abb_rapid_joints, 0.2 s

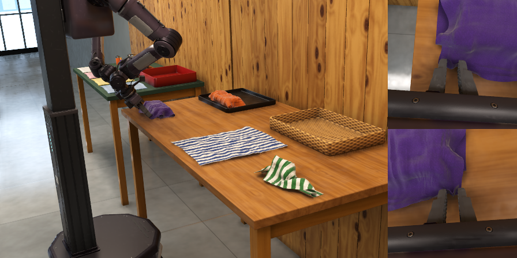R joints 46 14 -120 100 -42 -84 -14, 267 -18 26, 57 -5 -82, -10 -99 -1, 16. L joints 45 47 -135 111 48 -56 -107, 287 169 26, 57 -5 -82, -10 -99 -1, 16. Torso joints 879. Base. Camera -461 -1933 588, 43 85 -30, 88 -46 -6
T_ROB_R: MoveAbsJ [45.7,13.8,-119.5,100.2,-42.2,-83.9,-14.2], vmax, fine, tool0;
T_ROB_R: g_MoveTo 15.8;
T_ROB_L: MoveAbsJ [45.0,46.9,-135.3,111.3,47.9,-56.0,-106.9], vmax, fine, tool0;
T_ROB_L: g_MoveTo 15.7;
Set_torso [879.1];
Set_base [0.0,0.0,0.0];

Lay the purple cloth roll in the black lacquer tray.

T_ROB_R: MoveAbsJ [44.2,15.3,-117.6,102.4,-43.4,-86.2,-15.0], vmax, fine, tool0;
T_ROB_R: g_MoveTo 18.8;
T_ROB_L: MoveAbsJ [43.2,48.5,-134.5,113.4,51.2,-55.6,-111.4], vmax, fine, tool0;
T_ROB_L: g_MoveTo 22.7;
Set_base [0.1,-0.2,0.0];
